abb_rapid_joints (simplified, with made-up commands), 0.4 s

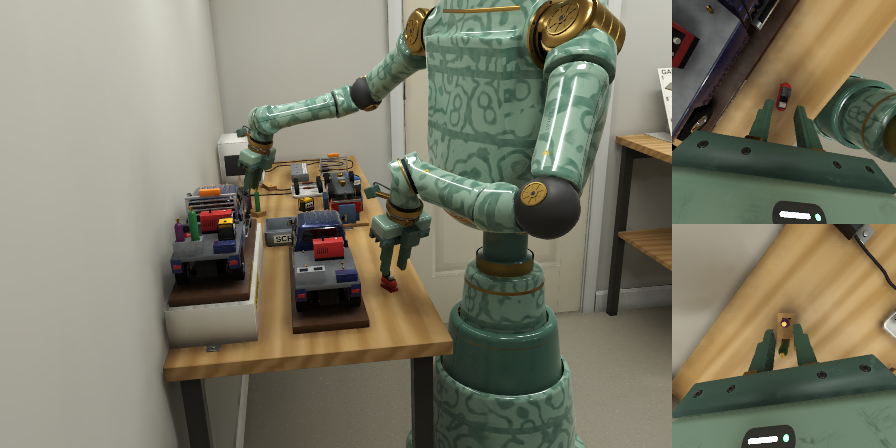R joints 12 59 -9 77 68 -82 -107, 419 -624 882, 21 -28 -94, -79 -61 0, 26. L joints 39 31 -77 117 69 -91 -157, 296 35 857, 4 -30 -95, -99 -14 0, 30. Torso joints 406. Base. Camera 805 1066 1348, -33 -88 -33, -93 37 -6
T_ROB_R: MoveAbsJ [11.6,58.9,-8.9,76.5,68.0,-81.7,-107.3], v10, fine, tool0;
T_ROB_R: g_MoveTo 25.8;
T_ROB_L: MoveAbsJ [39.1,30.8,-77.3,116.7,68.9,-90.8,-156.7], v10, fine, tool0;
T_ROB_L: g_MoveTo 30.2;
Set_torso [406.4];
Set_base [0.0,0.0,0.0];

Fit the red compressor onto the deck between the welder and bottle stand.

T_ROB_R: MoveAbsJ [16.7,54.1,-11.9,66.1,63.4,-75.4,-114.4], v150, fine, tool0;
T_ROB_L: MoveAbsJ [36.9,27.5,-78.2,109.5,64.7,-85.8,-161.8], v100, fine, tool0;
T_ROB_L: g_MoveTo 25.7;
Set_base [0.0,-0.1,0.0];
